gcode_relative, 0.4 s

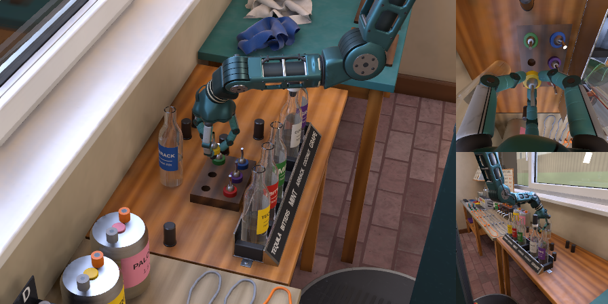R 454 155 115, 1 0 -100, -94 33 0, 25, tips 0 -21 151, 18 11 152, -18 10 151. Base. Camera -208 1405 1174, 36 -71 -60, -88 -46 3

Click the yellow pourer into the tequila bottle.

G91 G1 X-43.6 Y34.7 Z70.7 A-0.4 B-0.1 C4.8 S10.4
